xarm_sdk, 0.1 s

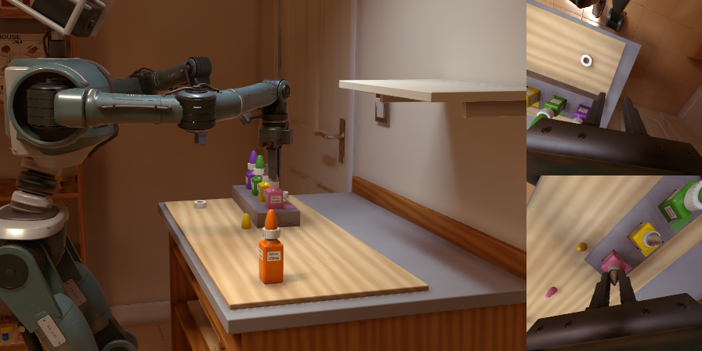R 556 -17 1001, 0 1 -100, 40 92 1, 16. L 371 271 1049, 1 0 -100, -29 96 0, 31. Base. Camera 358 -1782 1320, 9 98 -18, 100 -10 0
right.set_servo_cartesian([555.8, -17.3, 1001.0, 179.5, -0.1, 156.2])
right.set_gripper_position(122)
left.set_servo_cartesian([371.3, 270.9, 1048.8, -179.9, 0.4, -163.4])
left.set_gripper_position(243)
base.move(0.0, 0.0, 0.0)

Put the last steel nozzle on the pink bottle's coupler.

right.set_servo_cartesian([555.6, -17.5, 996.5, 179.5, -0.1, 156.2])
right.set_gripper_position(85)
left.set_servo_cartesian([371.1, 271.1, 1048.9, -179.9, 0.4, -163.4])
base.move(0.1, 0.0, 0.0)
